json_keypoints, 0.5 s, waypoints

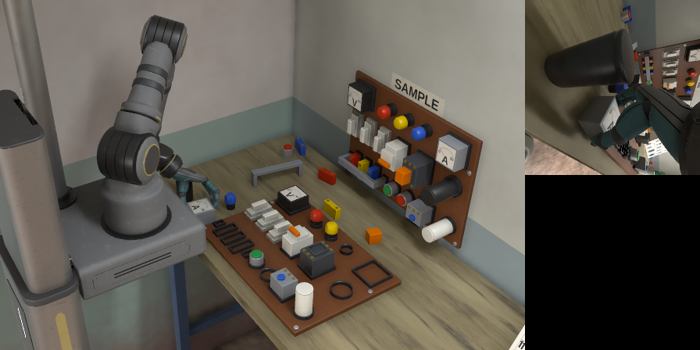R 279 134 32, -7 -49 -87, 99 -15 0, 62, tips 13 2 105, 17 77 106, 3 76 105. Base. Camera -361 -1138 1081, 45 70 -56, 84 -54 0
{"arm": {"points": [288.2, 192.3, 136.1, 238.8, 140.1, 31.6, 319.7, 127.5, 31.8], "thumb": [13.0, 1.9, 104.6], "index": [17.3, 76.5, 105.6], "middle": [3.2, 76.2, 105.2]}, "base": [0.0, 0.0, 0.000]}

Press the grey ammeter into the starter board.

{"arm": {"points": [288.1, 192.1, 135.9, 242.0, 139.4, 31.4, 316.4, 127.8, 31.6], "thumb": [13.1, 5.6, 104.5], "index": [17.2, 74.4, 105.5], "middle": [3.2, 72.0, 105.3]}, "base": [-0.2, 0.1, 0.000]}
